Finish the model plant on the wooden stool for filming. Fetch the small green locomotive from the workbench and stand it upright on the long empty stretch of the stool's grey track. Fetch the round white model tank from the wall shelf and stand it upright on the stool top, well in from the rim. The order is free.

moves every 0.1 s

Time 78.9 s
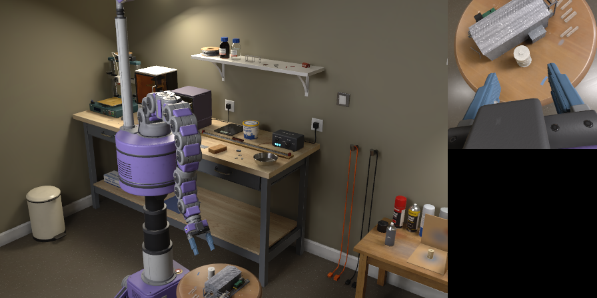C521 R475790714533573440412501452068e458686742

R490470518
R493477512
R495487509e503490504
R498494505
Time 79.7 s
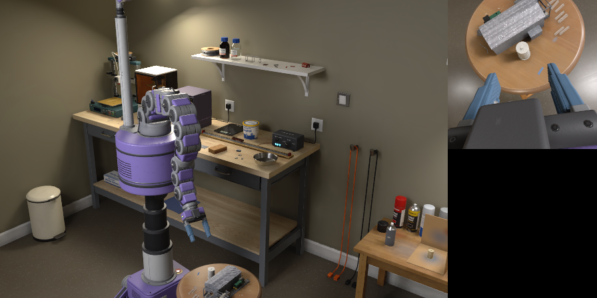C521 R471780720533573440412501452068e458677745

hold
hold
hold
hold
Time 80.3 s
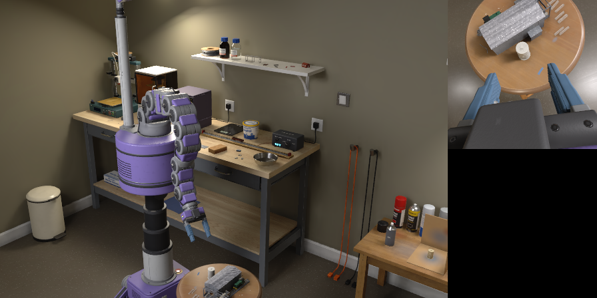C521 R471780720533573440412501452068e458677744

done
